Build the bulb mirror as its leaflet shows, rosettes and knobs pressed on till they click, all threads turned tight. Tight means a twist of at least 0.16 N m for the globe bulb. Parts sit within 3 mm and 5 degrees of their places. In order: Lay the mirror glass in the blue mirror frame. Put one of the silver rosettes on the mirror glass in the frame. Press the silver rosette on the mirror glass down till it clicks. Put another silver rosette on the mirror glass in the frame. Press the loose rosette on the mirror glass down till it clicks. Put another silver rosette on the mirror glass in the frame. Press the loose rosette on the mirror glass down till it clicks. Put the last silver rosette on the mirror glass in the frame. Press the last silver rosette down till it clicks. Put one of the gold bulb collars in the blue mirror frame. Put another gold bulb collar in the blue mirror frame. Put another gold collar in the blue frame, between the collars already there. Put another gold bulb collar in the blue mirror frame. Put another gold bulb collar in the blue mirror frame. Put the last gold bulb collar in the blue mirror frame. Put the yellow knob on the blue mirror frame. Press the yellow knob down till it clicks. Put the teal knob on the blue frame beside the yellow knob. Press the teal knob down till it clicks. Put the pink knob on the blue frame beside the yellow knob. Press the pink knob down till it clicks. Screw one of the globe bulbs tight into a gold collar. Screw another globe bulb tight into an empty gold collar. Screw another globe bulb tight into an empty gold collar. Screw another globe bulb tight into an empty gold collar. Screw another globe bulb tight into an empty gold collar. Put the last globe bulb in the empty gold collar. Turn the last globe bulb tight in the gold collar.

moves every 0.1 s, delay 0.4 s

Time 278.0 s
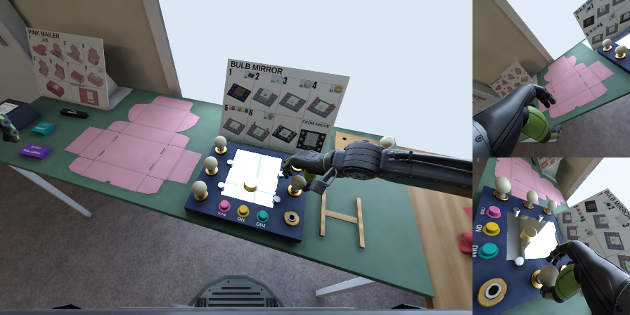C552 R543629331500600500439500579050t513512624i524577625m506577625r490541564l478540557e623560276 L380576314500600500482500402046t515484625i524423625m506423625r490460566l478461559e368548219 E500552

R511500509t498499500
R513500519r500500501
R517500516m499497500
R519500513
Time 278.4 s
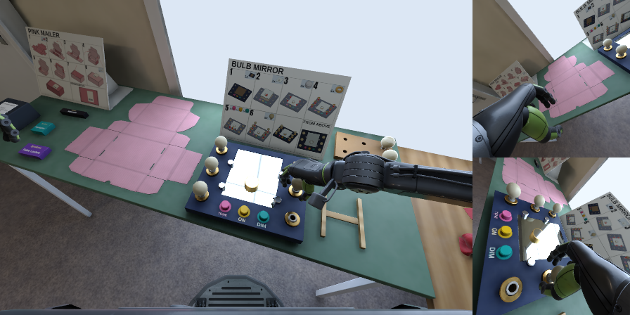C552 R543629322500600500439500580044t517518625i524577625m506578625r490540564l479539558e625561273 L380577314500600500481500402046t515484625i524423625m506423625r490460566l478461559e368548219 E500552

R519500510m499495500
R522500503
R522500500i498496500m500499500
R502501513i498492500m500501500e495497511
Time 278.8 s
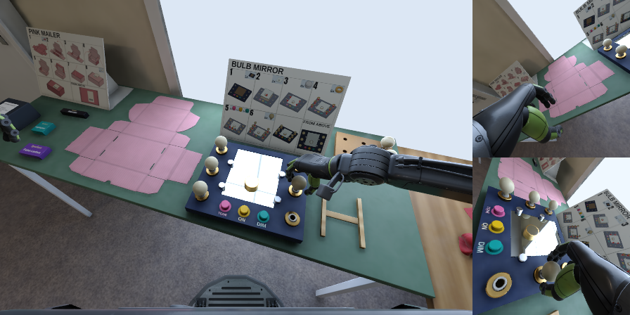C552 R548629328500600500439500579047t516517624i524578625m507580625r490540565l478540559e626560272 L380577314500600500482500402046t515484625i524423625m506423625r490460566l478461559e368548219 E500552

R480501526i499490500
R478499513i500496500
R488499490i501501500r500500501l500500501
R489499480
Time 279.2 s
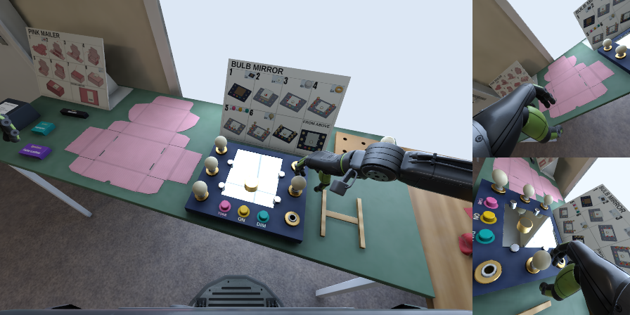C552 R555630331500600500440500580047t515517625i524582625m506576625r490540565l478540559e628558267 L380576314500600500481500402046t515484625i524423625m506423625r490460566l478461559e368548219 E500552

R483499482
R478498492t505503500
R480498498t505505500
R494499482t504507500
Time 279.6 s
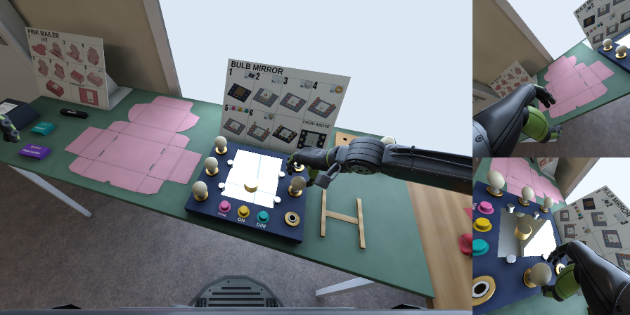C552 R548630333500600500439500580047t511515624i524576625m506577625r490540566l478539559e624559275 L380577314500600500481500402046t515484625i524423625m506423625r490460566l478461559e368548218 E500552

R510499466t502508499
R514499482t500502500
R511500509t498499500
R513500520
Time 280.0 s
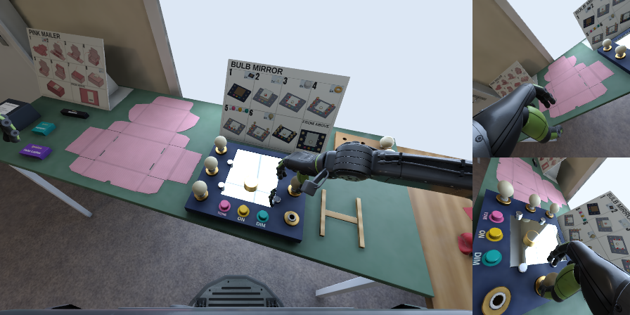C552 R540630330500600500439500579049t516513625i524577625m506577625r490540566l478540560e622562279 L380577314500600500482500402046t515484625i524423625m506423625r490460566l478461559e368548219 E500552

R517500517
R519500513m499496499
R519500509e503493495
R523500503i499498500
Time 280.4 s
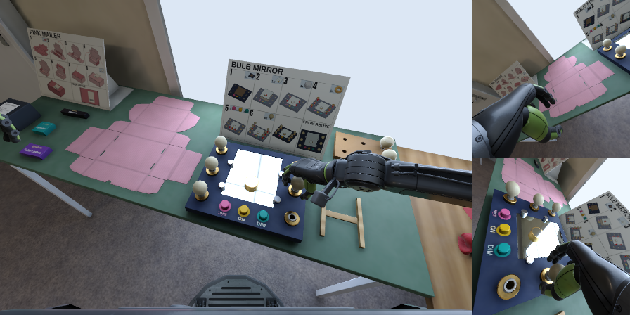C552 R544630326500600500439499579046t516517624i524577625m507580626r490540566l478540560e625561273 L380576314500600500481500402046t515484625i524423625m506423625r490460566l478461559e368548220 E500552

R522500501i498495500
R502501513i498492500m500501500
R480500525i499491499
R478499512i500497499
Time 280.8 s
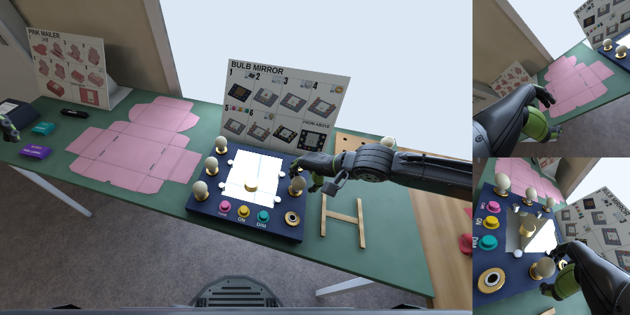C552 R551630330500600500439500579048t515517624i525582626m506576625r490540566l478540560e627559271 L380577314500600500482500402046t515484625i524423625m506423625r490460566l478461559e368548219 E500552

R489499490i501501500
R496499480
R496499481t504501500
R497499489t504501500
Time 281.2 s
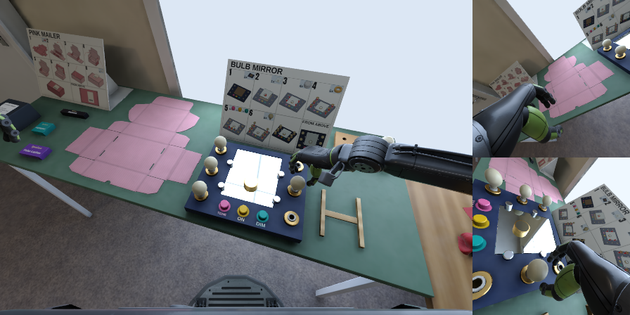C552 R549630337500600500439500579045t515516624i523575625m506577625r490540566l478540560e624559275 L380576314500600500482500402046t515484625i524423625m506423625r490460566l478461559e368548219 E500552

hold
Rt500501500
Rt499500500
hold
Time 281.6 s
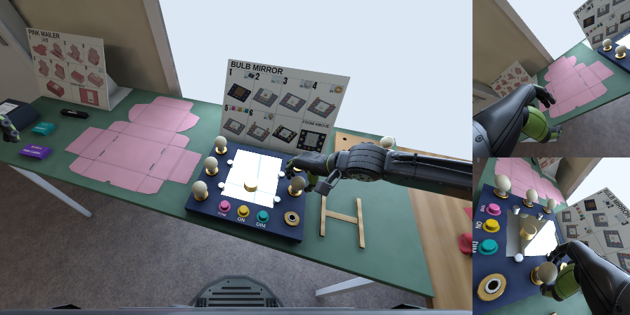C552 R547630330500600500439500579046t515516624i524577625m506577625r490540566l478540560e625560274 L380576314500600500482500402046t515484625i524423625m506423625r490460566l478461559e368548219 E500552

hold
R495499500
R488500501
R482500504
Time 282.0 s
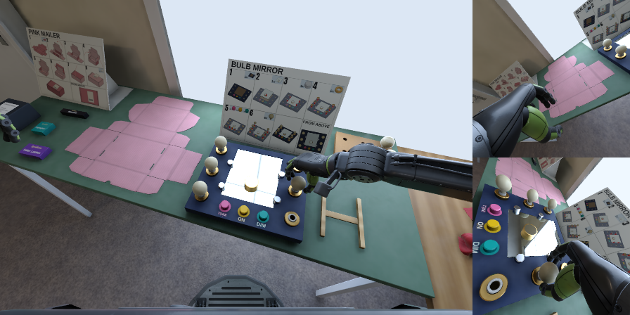C552 R547630330500600500439500580046t515516624i524577625m506577625r490540566l478540560e625560273 L380577314500600500482500402046t515484625i524423625m506423625r490460566l478461559e368548219 E500552

R482499502e490502516
R495499482t502507500e502499496
R510499465t501509500
R514500481t500504500
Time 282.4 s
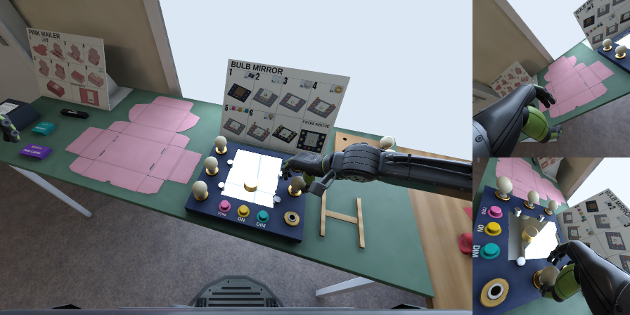C552 R542630331500600500439500580052t514510624i524577625m506577625r490540566l478540560e622562277 L380576314500600500482500402046t515484625i524423625m506423625r490460566l478461559e368548219 E500552

R510500509t499500500
R512500520m500497500
R517500517t500499500
R519500513m500496500
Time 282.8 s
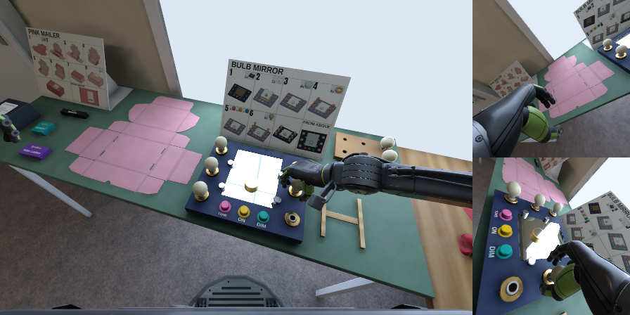C552 R543631322500600500439500580046t516517624i524577625m506579625r490540566l478540560e625561273 L380577314500600500481500402046t515484625i524423625m506423625r490460566l478461559e368548219 E500552

R519499510m499495499
R522499503
R521500500i499496500m499500500
R501500514i498492499m500501500
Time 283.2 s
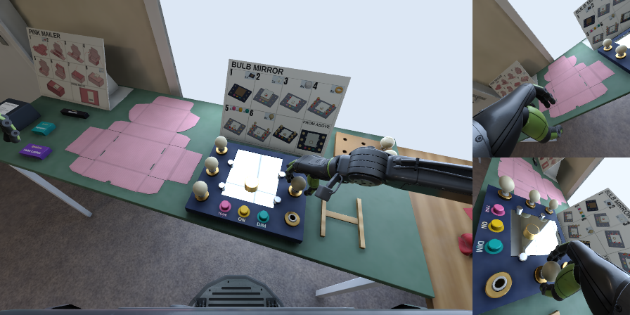C552 R548631329500600500439500579047t515517624i524578626m507580626r490540566l478540560e626560272 L380577314500600500482500402046t515484625i524423625m506423625r490460566l478461559e368548219 E500552

R480500526i499491499
R479499513i500497500
R489499490i500501500m500501500
R489499480e500501499
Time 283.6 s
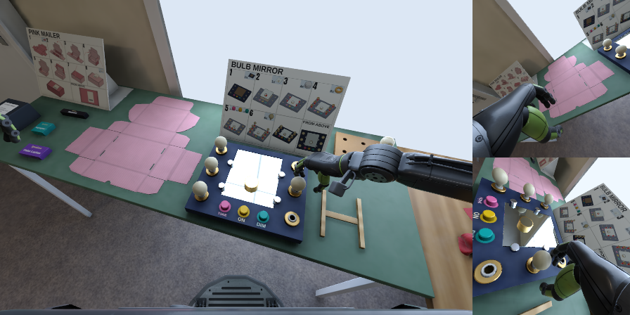C552 R555631331500600500440500580047t515517624i524582626m506576625r490540566l478540560e628559268 L380577314500600500481500402046t515484625i524423625m506423625r490460566l478461559e368548219 E500552

R483499482e497502505
R478499492t505503500e492504513
R479499498t505505500
R494499482t504508499
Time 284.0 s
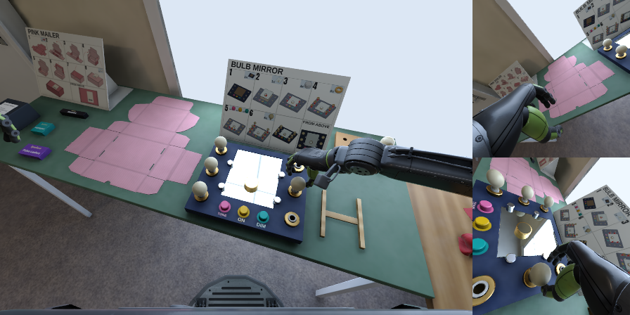C552 R548631334500600500439500580047t511515624i523576625m506577625r490540566l478540560e624560275 L380577314500600500481500402046t515484625i524423625m506423625r490460566l478461559e368548218 E500552

R510499466t502508499
R514500482t500503500
R511500509t498499500
R513500519m500498500
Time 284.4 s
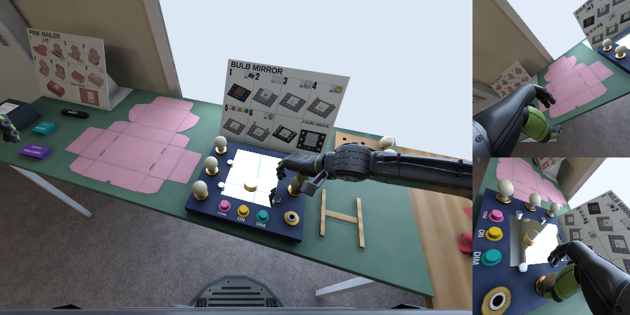C552 R540631330500600500439500579049t516513625i523577625m506577625r490540566l478540560e622562279 L380577314500600500482500402046t515484625i524423625m506423625r490460566l478461559e368548219 E500552

R516500516
R519500513m500496500
R519500510m499495499
R523500504i500498500
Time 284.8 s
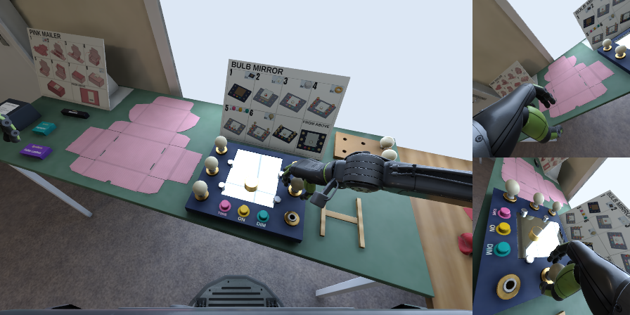C552 R544631326500600500439499579046t516518624i523577625m507580625r490540566l478540560e625561273 L380577314500600500481500402046t515484625i524423625m506423625r490460566l478461559e368548219 E500552

R522500501i500496501m499500500
R502500514i500493500m500501500
R479500525i500492500e483503533
R478499512i500497499e487502524
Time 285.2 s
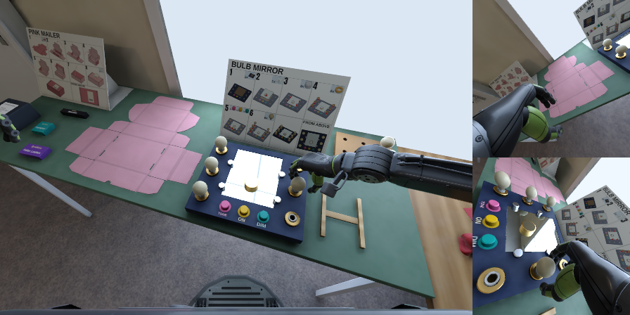C552 R551631331500600500439500579047t515517624i524581625m506576625r490540566l478540560e626560271 L380577314500600500482500402046t515484625i524423625m506423625r490460566l478461559e368548219 E500552

R489499490i500501500e499500502
R496499480
R496498481t504500501i500496500m500496500
R497498489
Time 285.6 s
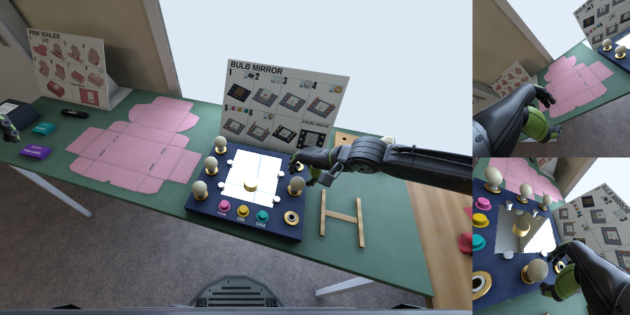C552 R549631337500600500439500579045t515516624i524576625m506577625r490540566l478540560e624559275 L380576314500600500482500402046t515484625i524423625m506423625r490460566l478461559e368548219 E500552

R500500496i500495500m500496500
Rt500502500i499500500m500501500
Rt500506499i499498499m500499499r500500499l501500499
R501500499t501512498i499495499m500496499r500500497l501500497
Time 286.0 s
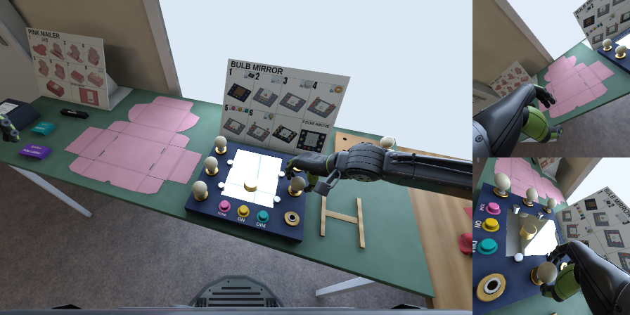C552 R547631331500600500439500579044t514516624i524574625m506575625r490540566l478540560e625560274 L380576314500600500482500402046t515484625i524423625m506423625r490460566l478461559e368548219 E500552

Rt501516497i499492498m500493498
Rr500500497
Rt501515498i499491499m500493499r500500497l500500498
R501499500500501500500t501517497i499490498m500492498l501500498
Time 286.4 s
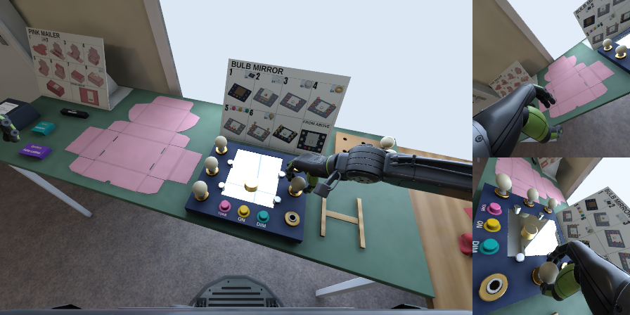C552 R547631330500600500439500580041t515518624i523573625m506574625r490540566l479540559e625560274 L380577314500600500482500402046t515484625i524423625m506423625r490460566l478461559e368548219 E500552

R501499499500506500500t501519496m500491498r500500497l501501498
R501499498500512500500i499490498r500500497l500501498
R501499499500515500500l500500498
R501499499500516500500t503519496r500501497l500500498
R501499499500516500500t504519496l500501498
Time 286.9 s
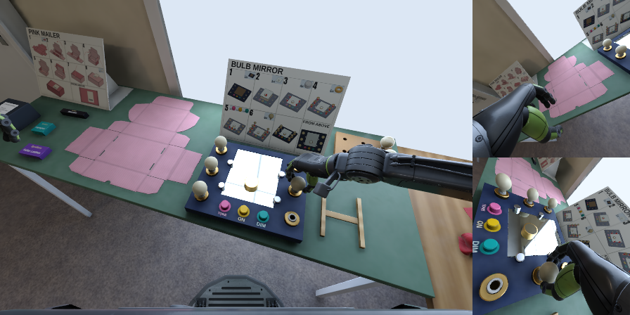C552 R547631330500600500440500580038t515519624i524572625m506572625r490540561l479540556e625560274 L380576314500600500481500402046t515484625i524423625m506423625r490460566l478461559e368548219 E500552

R501499500500516500500
R501499500500516499500
R501499499500515499500t507519496m499490497r499501499l500501499
R502499499500511500500
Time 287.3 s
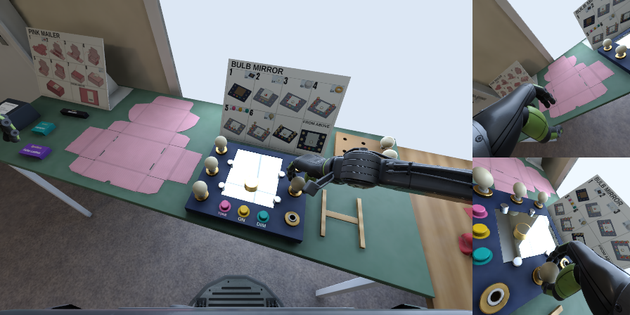C552 R547631330500600500457500590037t512520624i524572625m506573625r490540558l479540553e624562274 L380577314500600500482500402046t515484625i524423625m506423625r490460566l478461559e368548219 E500552

R502499500500507500500
R502499500500506500500
R502499499500499500500t508519496r500501499
hold
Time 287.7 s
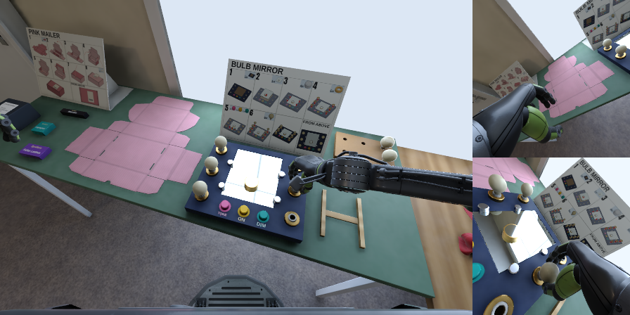C552 R546631330500600500479500598037t512520624i524571625m507573625r490541557l478542552e622566277 L380577314500600500482500402046t515484625i524423625m506423625r490460566l478461559e368548219 E500552

hold
R501499499
hold
Rt505513498i499493499m500493498
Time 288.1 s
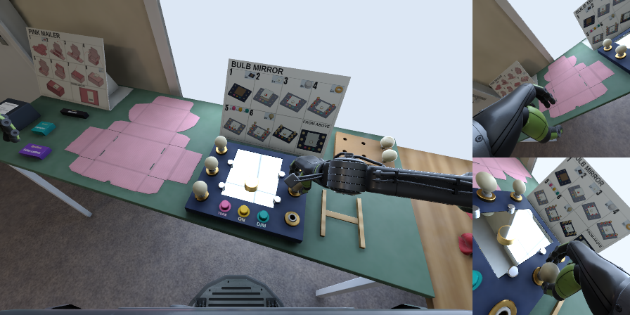C552 R546631330500600500484500599037t513520624i524571625m506573625r490542556l478542551e621566278 L380577314500600500482500402046t515484625i524423625m506423625r490460566l478461559e368548219 E500552

Rt501504500i500498500m500498500
R501498499t500499500i500501500m500501500
Rt500497500i500503500m500503500
R501497499t500495500i500506500m500505500r500500501
R501490499t501493500i499508500m500507500r500499502l500500503
R502480500t501496500i499506500m500504500r500498506l501498505
R503467501500501501500r500499504l501497506
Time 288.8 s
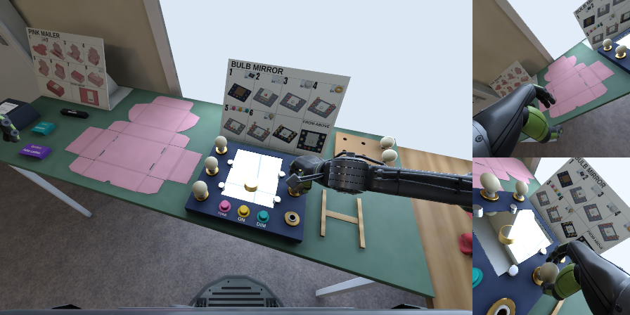C552 R546631330500600500483500598040t514519624i525573625m506574626r490543556l478542551e621566278 L380577314500600500482500402046t515484625i524423625m506423625r490460566l478461559e368548219 E500552

R508459503500502500500r500499507l500499503
R523467510500506500500l500500502
R537481518500509500500r500499504l500500502
R548494524500512500500r500500502e511489481
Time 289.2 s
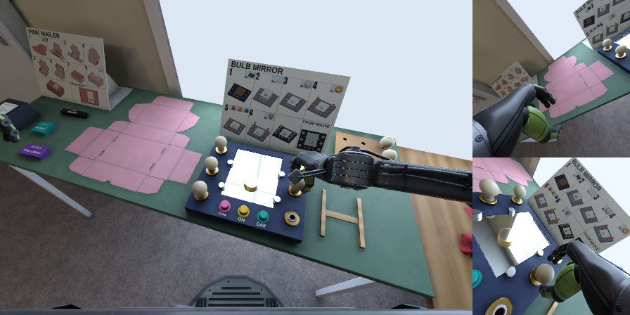C552 R547625330500600500483500599053t515513624i524580625m506580625r490541560l478541554e622564277 L380576314500600500482500402046t515484625i524423625m506423625r490460566l478461559e368548219 E500552

R554502527500514500500
R556505528500515500500l501500501
R556505527500515500500
R556504528500515500500
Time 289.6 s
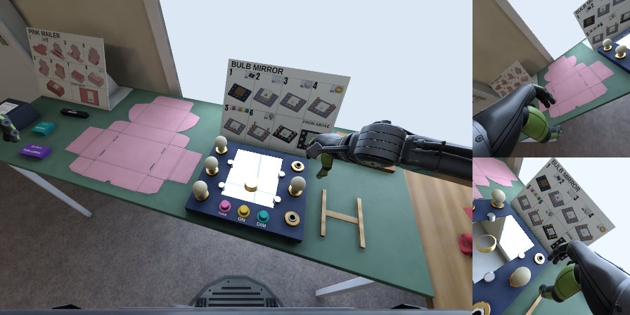C552 R558613336500600501493499600053t515513624i524580625m506580625r490540565l478540558e626558273 L380577314500600500481500402046t515484625i524423625m506423625r490460566l478461559e368548219 E500552

R556504528500515500500l500499501
R556504528501515499500
R556504527501514499500
R556504527500514499500e495499512
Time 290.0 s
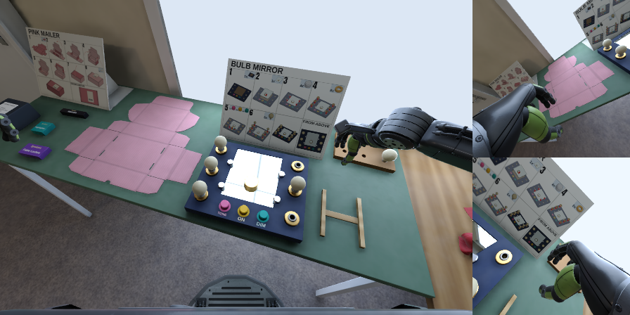C552 R582615349499600500516500599053t515513624i524580625m506580625r490540566l479540559e628556266 L380576314500600500482500402046t515484625i524423625m506423625r490460566l478461559e368548219 E500552

R556504528500515500500
R555503529501515499500
R554504527501515499500
R551504526501514499500
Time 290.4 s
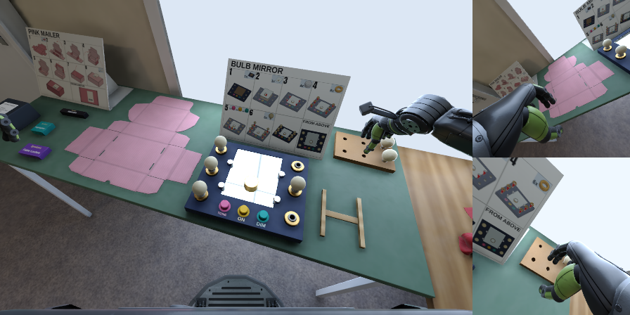C552 R607617361499600500537500593053t515513624i524580625m506580625r490540566l479539560e628557267 L380576314500600500482500402046t515484625i524423625m506423625r490460566l478461559e368548219 E500552

R546506523500512499500
R533514517500509499500
R520519510501506499500
R508516504
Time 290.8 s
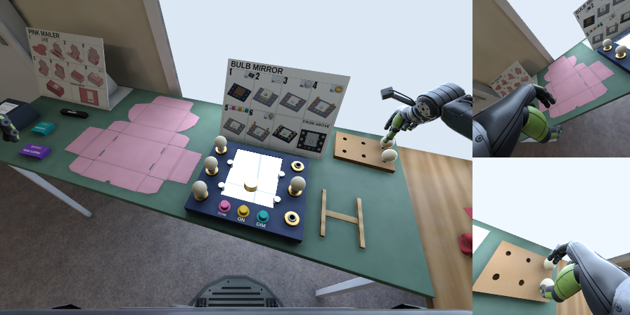C552 R630619374499600500557501582053t515513624i524580625m506580625r490540566l479539560e624558276 L380576314500600500482500402046t515484625i524423625m506423625r490460566l478461559e368548219 E500552

R502508501
R500503500
hold
hold
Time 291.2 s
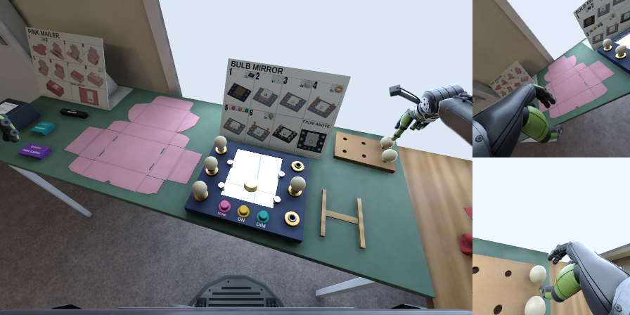C552 R643626380499600500566501575053t515513624i524580625m506580625r490540566l479539560e615563286 L380576314500600500482500402046t515484625i524423625m506423625r490460566l478461559e368548219 E500552

hold
hold
hold
hold
R499498499
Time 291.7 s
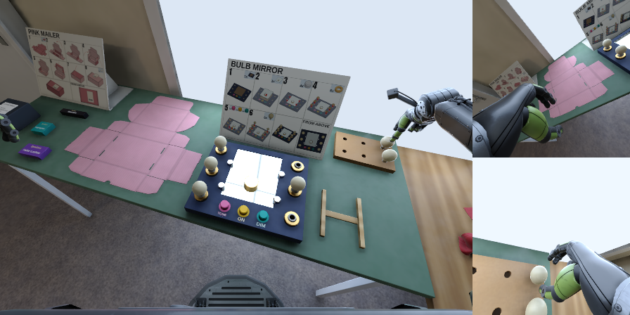C552 R643627381500600500566500575053t515513624i524580625m506580625r490540566l479539560e614564288 L380576314500600500482500402046t515484625i524423625m506423625r490460566l478461559e368548219 E500552

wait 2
R500500499
R499506500
R498513501
R498518501
R500520500t500506500i500494500m500495500
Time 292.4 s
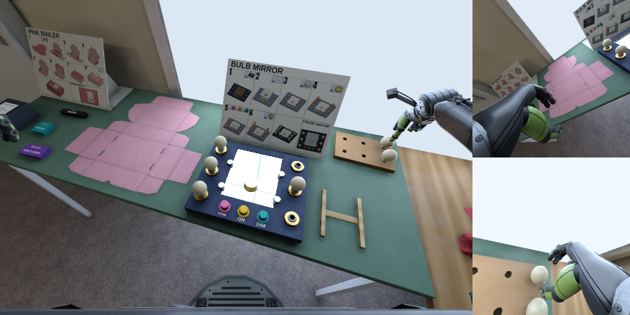C552 R643627381500600500566500575053t515513624i524580625m506580625r490540566l479539560e614564288 L380576314500600500482500402046t515484625i524423625m506423625r490460566l478461559e368548219 E500552

R500516499t500511500i500490500e494505506
R500509499t500505500i500495500m500495500
R500503499t500504500i500495500m500495500
Rt500498500i500499500m500495500
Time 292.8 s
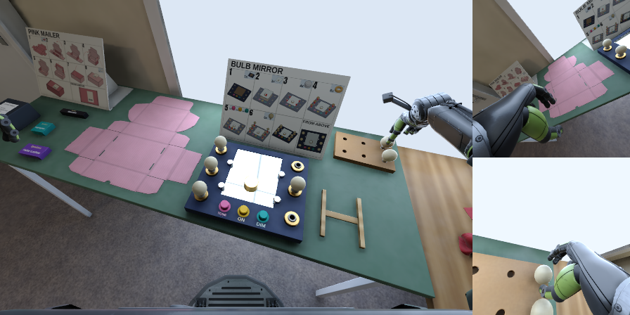C552 R642633381500600500566500575053t515513624i524580625m506580625r490540566l479539560e612567289 L380576314500600500482500402046t515484625i524423625m506423625r490460566l478461559e368548219 E500552

Rt501505499i500497499m500498499l500500499
Rt501512498i499495499m500497499r500500497l501500498
Rt501513498l501500497
Rr500500497
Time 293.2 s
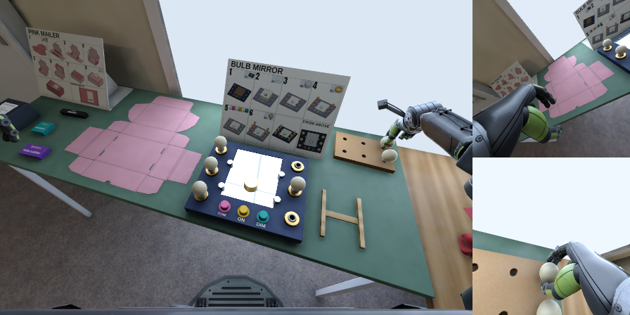C552 R642638381500600500566500575040t515519624i524573626m506574626r490540566l479539560e610568291 L380576314500600500481500402046t515484625i524423625m506423625r490460566l478461559e368548219 E500552

Ri500493499m500495499r500500497l501501497
Rt500511498m500494498r500500497
Rr500500497l501501498
Rt501512498r500500497l500500498
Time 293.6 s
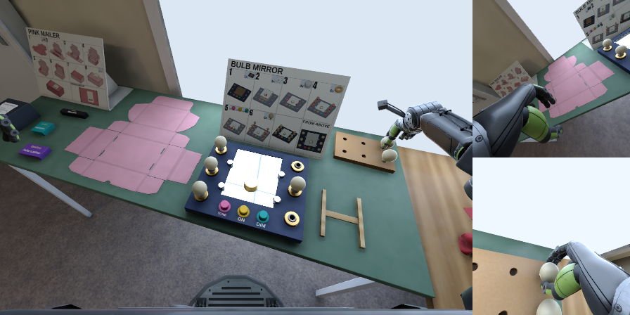C552 R642638381500600500566500575038t515520624i524572625m506574625r490540564l479539558e610568291 L380576314500600500482500402046t515484625i524423625m506423625r490460566l478461559e368548219 E500552

R500498499t501513498i499494499l500500498
R500491499r500501497l500500498
R499482499500499500500i499493499l500501498
R492470497500495500500m500494499
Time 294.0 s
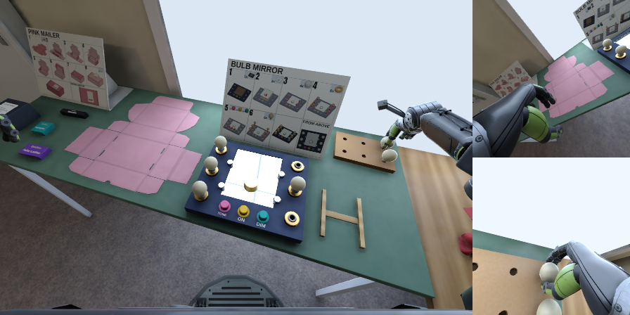C552 R642638381500600500566500575037t515520624i524572625m506574625r490540561l479540555e610568291 L380576314500600500482500402046t515484625i524423625m506423625r490460566l478461559e368548219 E500552

R484462494500490500500t501514497r499501499
R470468490500482501500l500501499
R458480487500474501500t502516497i499492498m500493498r500501499
R452488485500469500500r500501499
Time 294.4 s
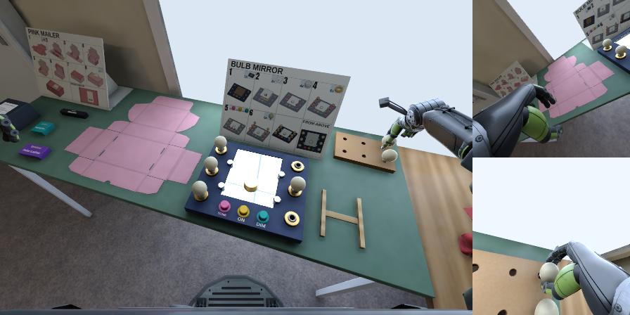C552 R642634381500600500566500575037t515521624i524572625m506574625r490541558l479540552e612567289 L380576314500600500481500402046t515484625i524423625m506423625r490460566l478461559e368548219 E500552

R449490484500467500500r500502499e512494482
R448491484500467501500e509493486
R448490485500467501500
R448491484499467501500
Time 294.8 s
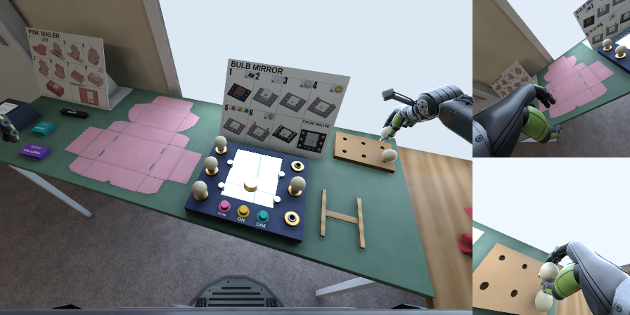C552 R630622378500600500544500590037t515521624i524572626m507574625r490542557l478541551e621560280 L380576314500600500482500402046t515484625i524423625m506423625r490460566l478461559e368548219 E500552

R448489484500467501500
R448490484500467501500
R448490485499467501500
R448490485499467501500
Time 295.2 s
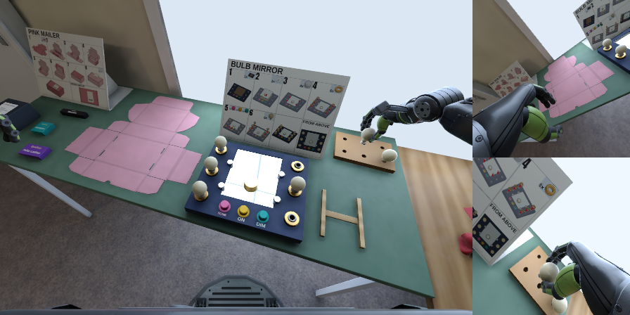C552 R608618371501600500497500600037t515521624i524571625m507574625r490543556l478542551e625558273 L380576314500600500481500402046t515484625i524423625m506423625r490460566l478461559e368548219 E500552

R448491485500468501500e492501514
R448491484500468501500e490500517
R451492485500469501500e487501521
R457501486500472501500
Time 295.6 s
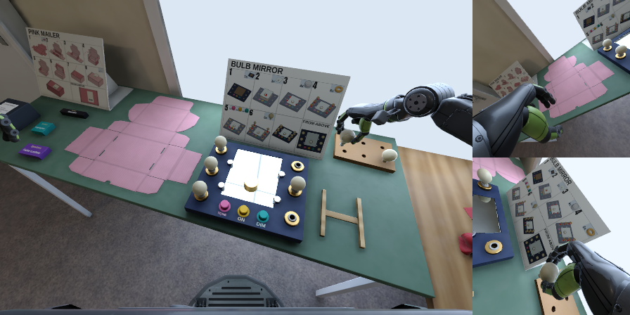C552 R586613364501600500450500587037t515521624i524571625m507574625r490543556l478542551e625558274 L380576314500600500482500402046t515484625i524423625m506423625r490460566l478461559e368548219 E500552

R465512489500477501500
R479524493499486500500
R492529497
R500522498
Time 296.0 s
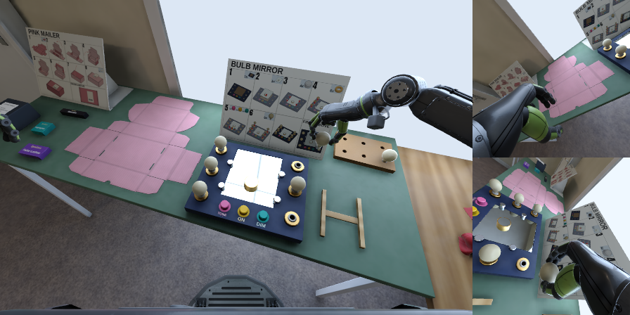C552 R561610357500600501413500549037t515521624i524572625m507574625r490543556l478542551e619559283 L380576314500600500482500402046t515484625i524423625m506423625r490460566l478461559e368548219 E500552

R501511498501500501500
R501503499
R501500499500500500500
hold
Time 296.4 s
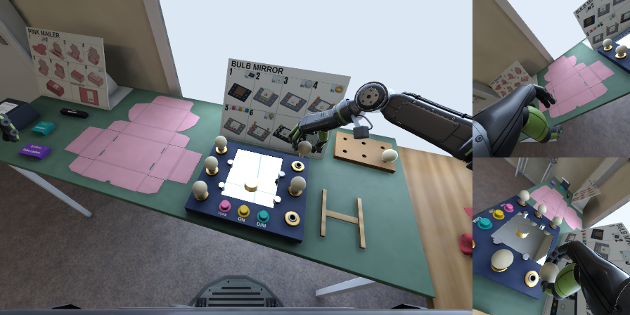C552 R553619354500600500406500533037t515521624i524572625m507574625r490543556l478542551e616564286 L380576314500600500482500402046t515484625i524423625m506423625r490460566l478461559e368548219 E500552

hold
hold
hold
hold
